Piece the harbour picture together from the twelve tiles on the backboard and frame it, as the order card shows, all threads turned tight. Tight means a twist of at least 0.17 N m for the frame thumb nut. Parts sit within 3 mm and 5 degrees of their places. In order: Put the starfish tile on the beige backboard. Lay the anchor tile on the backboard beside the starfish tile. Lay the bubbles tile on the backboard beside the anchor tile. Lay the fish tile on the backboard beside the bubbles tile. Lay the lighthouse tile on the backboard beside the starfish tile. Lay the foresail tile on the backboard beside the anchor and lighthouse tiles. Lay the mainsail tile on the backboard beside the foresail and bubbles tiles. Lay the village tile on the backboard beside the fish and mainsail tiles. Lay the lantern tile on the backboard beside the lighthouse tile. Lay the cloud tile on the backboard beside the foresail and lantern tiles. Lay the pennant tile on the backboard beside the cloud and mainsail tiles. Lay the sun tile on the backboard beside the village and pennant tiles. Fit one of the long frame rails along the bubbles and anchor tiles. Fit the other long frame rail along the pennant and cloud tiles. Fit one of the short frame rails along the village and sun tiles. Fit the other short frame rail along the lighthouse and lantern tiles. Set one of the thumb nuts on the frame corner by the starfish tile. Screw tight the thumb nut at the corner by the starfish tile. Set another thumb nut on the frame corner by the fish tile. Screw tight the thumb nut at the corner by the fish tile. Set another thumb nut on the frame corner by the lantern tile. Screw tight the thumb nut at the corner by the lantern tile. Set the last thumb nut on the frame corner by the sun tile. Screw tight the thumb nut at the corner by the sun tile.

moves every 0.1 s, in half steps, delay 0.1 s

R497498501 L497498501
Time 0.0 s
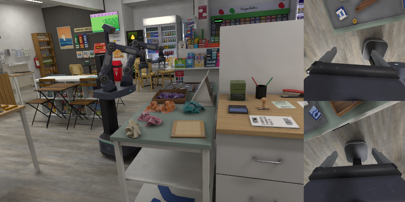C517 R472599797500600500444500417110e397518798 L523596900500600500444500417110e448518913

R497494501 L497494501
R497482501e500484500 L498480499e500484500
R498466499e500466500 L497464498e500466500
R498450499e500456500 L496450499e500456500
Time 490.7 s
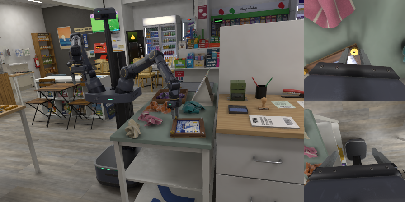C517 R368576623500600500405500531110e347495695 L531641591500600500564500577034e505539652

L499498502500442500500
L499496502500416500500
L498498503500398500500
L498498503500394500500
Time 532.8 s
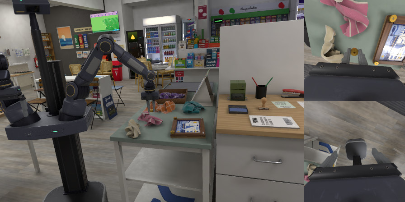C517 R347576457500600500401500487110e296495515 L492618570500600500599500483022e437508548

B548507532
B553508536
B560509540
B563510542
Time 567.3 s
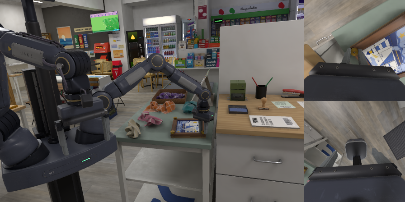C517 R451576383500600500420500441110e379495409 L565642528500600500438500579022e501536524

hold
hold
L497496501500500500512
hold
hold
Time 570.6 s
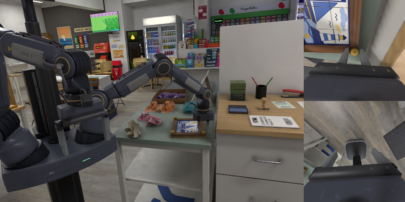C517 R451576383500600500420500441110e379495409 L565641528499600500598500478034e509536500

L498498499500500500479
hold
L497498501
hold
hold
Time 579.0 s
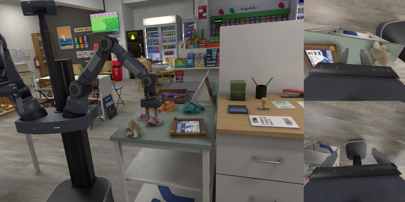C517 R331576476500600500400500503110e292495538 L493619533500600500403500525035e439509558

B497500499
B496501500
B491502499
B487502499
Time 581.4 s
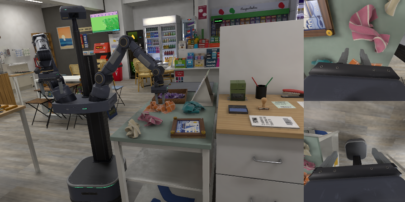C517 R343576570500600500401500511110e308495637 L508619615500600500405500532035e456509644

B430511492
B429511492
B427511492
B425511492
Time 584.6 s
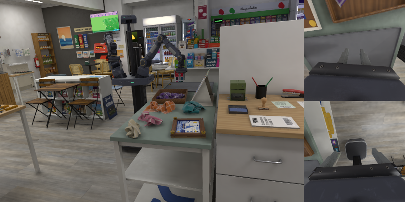C517 R401576793500600500404500528110e378495862 L572619808500600500412500548035e525509844

B462506496
B465505496
B469505497
B473504497
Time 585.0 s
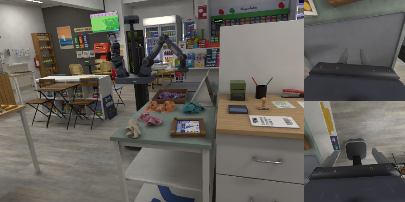C517 R407576809500600500404500529110e386495881 L578619822500600500413500550035e532509860

B476504497
B479503498
B483502499
B487502499
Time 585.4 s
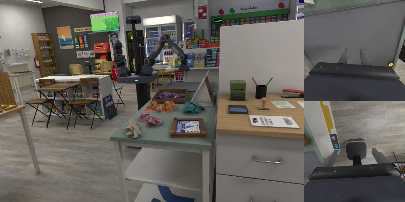C517 R411576817500600500405500530110e389495890 L581619829500600500413500550035e536509868

B490501498
B494501499
hold
hold
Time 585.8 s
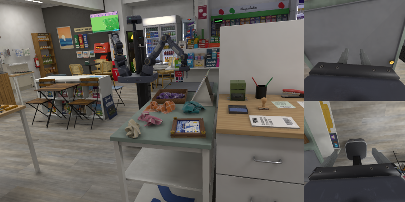C517 R412576820500600500405500530110e391495892 L582619831500600500414500550035e537509870

hold
hold
hold
L496498507500496500500
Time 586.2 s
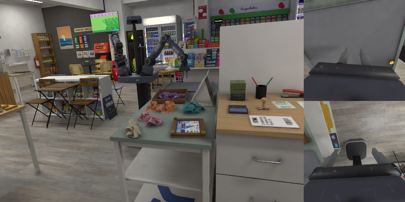C517 R411576820500600500405500530110e391495892 L582619831500600500414500550035e537509870

L490498515500488500500
L477498538500470500500
L464500560500452500500
L451504583500432500500
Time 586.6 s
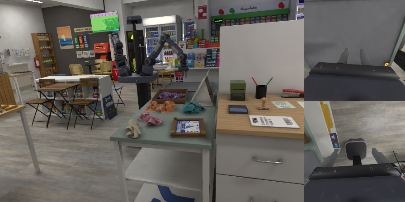C517 R412576820500600500405500530110e391495892 L579619836500600500407500536035e535507872

L447510597500420500500
L443518606500412500500
L443522606500414500500
L440528607500412500500
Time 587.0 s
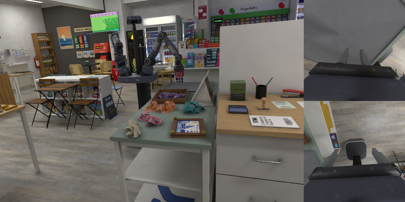C517 R411576820500600500405500530110e391495892 L568622856500600500402500478035e528500878

L439534601500414500500
L432542597501414503500
L430546590501418503500
L431544577500428500500
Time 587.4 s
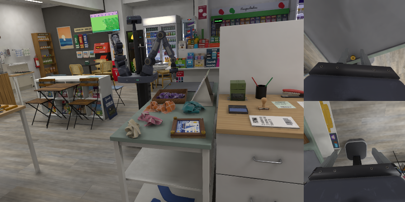C517 R411576820500600500405500530110e391495892 L554630877500600500435499424035e526498881

L440538561500442500500
L460524538502462501500
L478512519502480501500
L490504508
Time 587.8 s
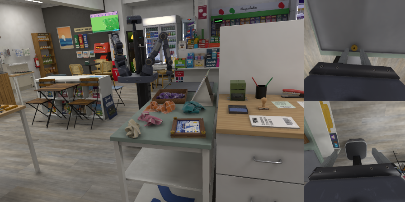C517 R412576820500600500405500530110e391495892 L544637888500600500468500405035e532501883

hold
hold
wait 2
L499500502
L498502499
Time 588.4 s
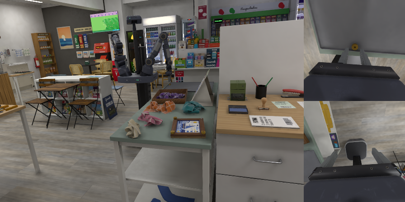C517 R412576820500600500405500530110e391495892 L543638889500600500469500405035e533502884

hold
L499500502498500499500
hold
hold
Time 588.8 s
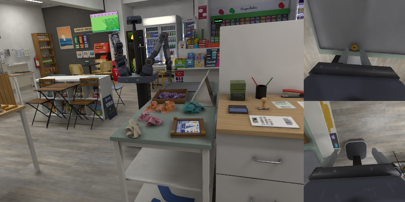C517 R412576820500600500405500530110e391495892 L543638888500600500469500405035e533502884

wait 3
L499500502
L498504499
L498512499
L499518502500498500500
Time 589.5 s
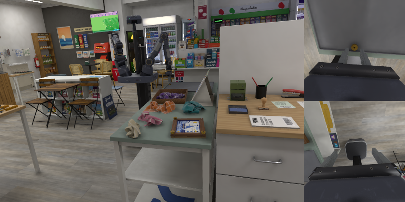C517 R411576820500600500405500530110e391495892 L543639888500600500469500405035e535503885

L499524502
L499530502500500500500
L499528502
L499522502
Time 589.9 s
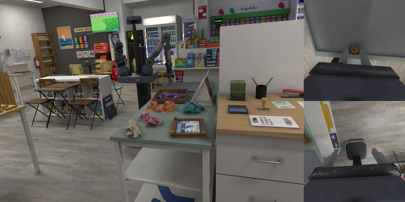C517 R412576820500600500405500530110e391495892 L543645888500600500469500405035e543508888

L499514502
L499506502
L499502502
hold
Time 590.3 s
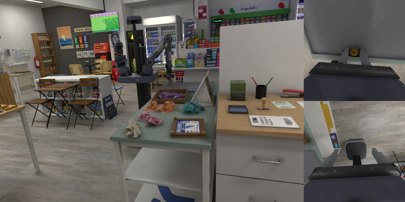C517 R412576820500600500405500530110e391495892 L543647888500600500469500405035e545511889

hold
hold
L499498502500500500481
hold
hold
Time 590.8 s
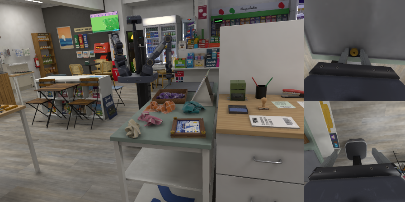C517 R411576820500600500405500530110e391495892 L543648888500600500469500405035e545511889

hold
hold
hold
L499496502
L499492502500500500504
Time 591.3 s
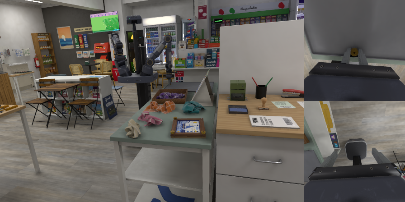C517 R412576820500600500405500530110e391495892 L543647888500600500469500405023e545511889

L499480502
L499466502
L500456500500498500500
L503454495500494500500
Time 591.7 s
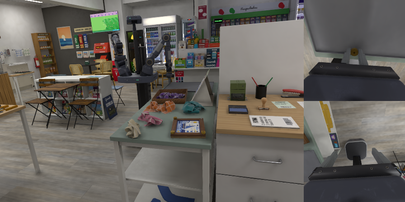C517 R411576820500600500405500530110e391495892 L543641888500600500470500405023e537505885

L515456481500482500500
L531460465500464500500e452476475
L546462449500448500500
L557460437500436500500
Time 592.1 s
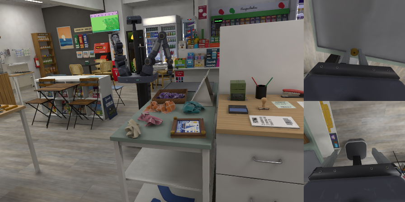C517 R411576820500600500405500530110e391495892 L548634882500600500488500401023e529500880

L563460424500428500500
L570460417500420500500
L571464416498418499500
L574466412498414499500
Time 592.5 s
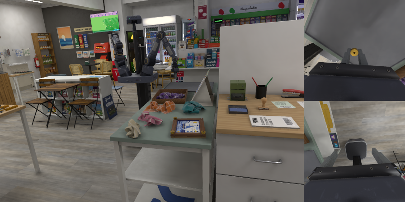C517 R412576820500600500405500530110e391495892 L562626866499600501540501408023e524499875

L571470416498416499500
L573474417500418500500
L568480420500422500500
L559486431498432499500
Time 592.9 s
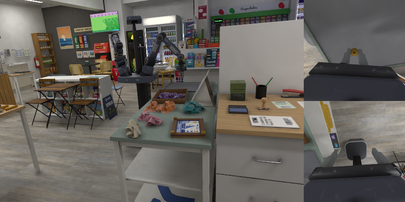C517 R411576820500600500405500530110e391495892 L578620848499600500585501447023e525504863

L544490450498450499500
L526492472498468499500
L512496489498484499500
L504498498
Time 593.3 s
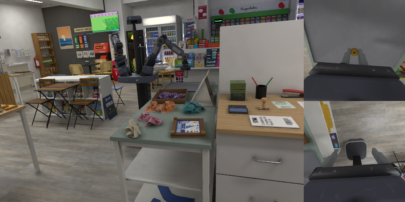C517 R411576820500600500405500530110e391495892 L586618838500600500597500477023e527511854

hold
hold
L498498503
B501500500
B504499500
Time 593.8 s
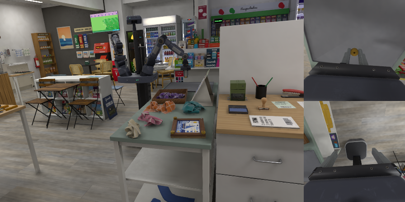C517 R411576820500600500405500530110e391495892 L586619838500600499597500478023e527511854

B507498501
B510498501
B514497502
B518496502
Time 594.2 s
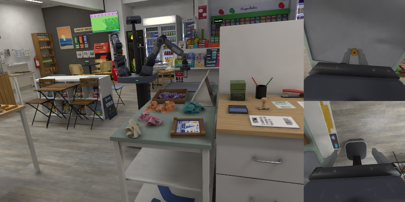C517 R410576816500600500405500530110e389495888 L584619835500600499597500478023e525511850

B521496502
B524495502
B528494503
B531493504
